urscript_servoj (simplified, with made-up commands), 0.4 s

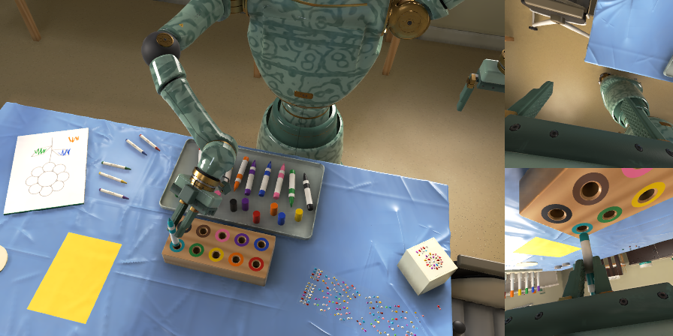R joints 106 22 -116 77 63 -79 -55, 736 -213 118, 72 -34 -60, 43 90 0, 14. L joints 26 135 -13 116 159 -91 37, 363 440 304, 0 0 -100, 0 -100 0, 110. Torso joints 229. Base. Camera 1195 73 1046, -58 -13 -80, -23 97 1
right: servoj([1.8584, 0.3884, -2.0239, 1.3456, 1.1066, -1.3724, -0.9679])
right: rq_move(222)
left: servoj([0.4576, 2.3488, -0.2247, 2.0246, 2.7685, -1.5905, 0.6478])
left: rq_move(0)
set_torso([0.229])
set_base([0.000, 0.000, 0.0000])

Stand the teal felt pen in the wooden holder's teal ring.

right: servoj([1.8494, 0.3878, -2.0265, 1.3443, 1.0941, -1.3683, -0.9611])
right: rq_move(254)
